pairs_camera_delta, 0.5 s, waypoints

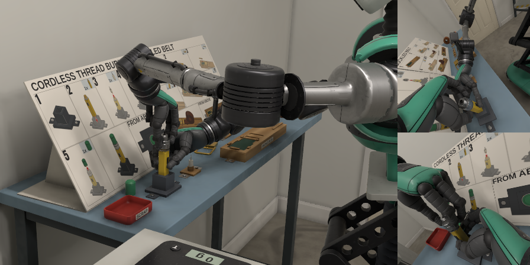R -80 72 1291, -31 67 -68, -94 -12 31, 14, tips 16 32 124, 24 62 125, 6 61 125, -10 43 56, -22 42 51. L -79 18 1268, -4 95 31, -39 27 -88, 31, tips 15 -23 124, 23 -70 125, 6 -70 125, -10 -40 66, -22 -39 59. Camera 530, 3 -95 -31

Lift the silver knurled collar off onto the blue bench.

R: position x=+0 y=+2 z=+1 rotation rx=+0.1 ry=+0.0 rz=-0.1 grip=-14 thumb thumb_x=+0 thumb_y=+27 thumb_z=-11 index index_x=-2 index_y=-13 index_z=-5 middle middle_x=-1 middle_y=-14 middle_z=-6 ring ring_x=+0 ring_y=+0 ring_z=+0 little little_x=+0 little_y=+0 little_z=+0 | L: position x=+0 y=+0 z=+1 rotation rx=-1.1 ry=+26.2 rz=+8.4 grip=-1 thumb thumb_x=+0 thumb_y=-1 thumb_z=+0 index index_x=+0 index_y=+1 index_z=+0 middle middle_x=+0 middle_y=+0 middle_z=+0 ring ring_x=+0 ring_y=+0 ring_z=+0 little little_x=+0 little_y=+0 little_z=+0
